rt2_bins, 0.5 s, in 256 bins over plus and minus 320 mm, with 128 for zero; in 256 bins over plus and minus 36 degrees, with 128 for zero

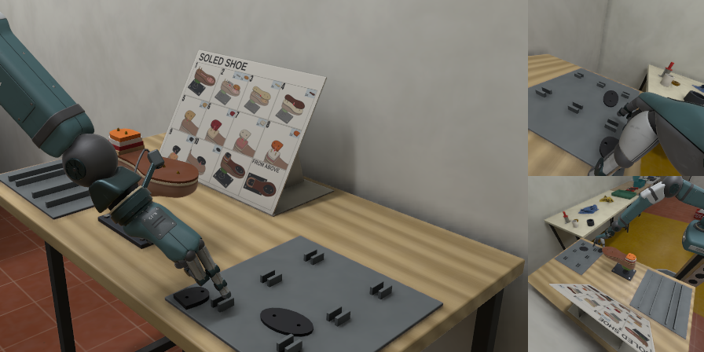R 705 376 824, 2 42 -91, 100 -2 1, 69, tips 15 -12 123, 15 102 125, 6 44 74. Base. Camera 1340 -107 1306, -67 64 -37, 69 72 0

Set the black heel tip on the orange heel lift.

0 125 125 120 129 129 125 133 128 135 127 128 122 128 128 128 128 128 128 128
